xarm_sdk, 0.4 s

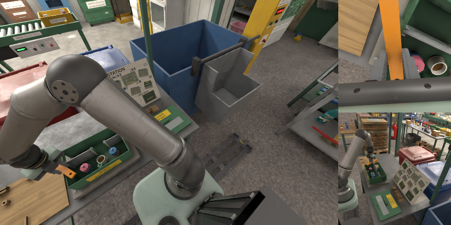R 372 413 132, 0 1 -100, 49 -87 0, 23. Base. Camera -8 107 722, 48 -34 -80, -58 -82 0
arm.set_servo_cartesian([372.0, 412.7, 132.4, -179.8, -0.4, 29.6])
arm.set_gripper_position(176)
base.move(0.0, 0.0, 0.0)

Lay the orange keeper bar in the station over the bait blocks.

arm.set_servo_cartesian([355.3, 318.0, 133.7, -180.3, 0.0, 66.8])
arm.set_gripper_position(98)
base.move(0.0, 0.1, 0.0)
